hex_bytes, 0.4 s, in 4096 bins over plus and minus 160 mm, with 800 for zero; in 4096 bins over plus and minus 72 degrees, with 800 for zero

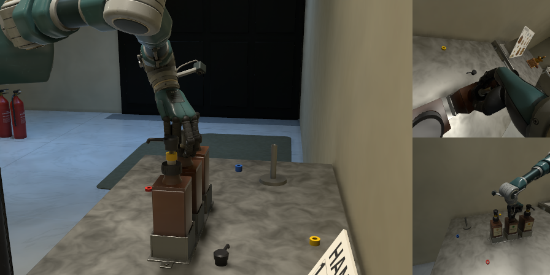R -52 308 1022, 1 100 1, 46 1 -89, 38, tips 15 20 124, 24 72 125, 7 73 125, -10 40 66, -21 39 60. Base. Camera 506, 0 27 96, 100 0 0

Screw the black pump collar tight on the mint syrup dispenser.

7F380F8197ED7FBC4FCE282F9AE7607E57317BD7F173E7AF8017FF7DE8057FF7F0800800800
